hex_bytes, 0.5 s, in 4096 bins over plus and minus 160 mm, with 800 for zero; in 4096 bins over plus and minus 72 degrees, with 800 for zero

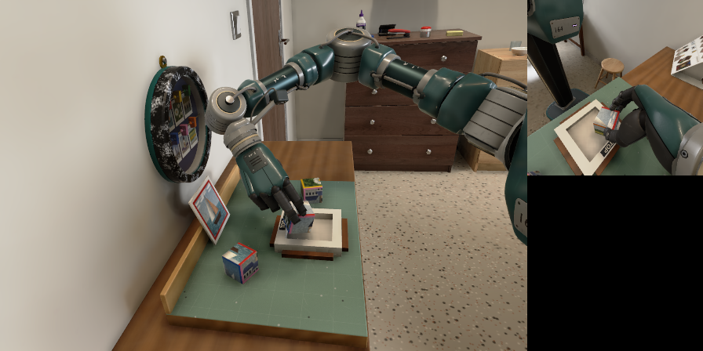R 28 360 541, 40 91 11, 23 1 -97, 37, tips 15 19 124, 24 69 125, 6 74 126, -10 43 56, -22 42 51. Camera 478, -4 47 88, 100 8 0

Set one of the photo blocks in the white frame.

7D379A8696EA8A79EBC4C800800800800800800800800800800800800800800800
